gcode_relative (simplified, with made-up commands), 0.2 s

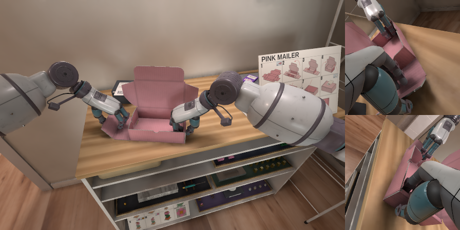R 689 -46 29, 20 -2 -98, 10 99 0, 3, tips 23 45 153, 33 68 154, 6 70 154. L 731 239 30, 17 -1 -99, 5 100 -1, 34, tips 21 -24 153, 30 -79 155, 6 -79 155. Base. Head 0 41. Camera 229 0 512, 76 0 -65, 0 -100 0

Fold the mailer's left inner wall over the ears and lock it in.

T1 G91 G1 X0.0 Y0.0 Z0.0 A0.0 B0.0 C0.0 S0.0
T2 G91 G1 X0.0 Y-2.1 Z-0.3 A0.0 B0.0 C0.0 S29.1
T2 M100 (index) 0.0 3.6 0.1
T2 M100 (middle) 0.0 2.8 0.1
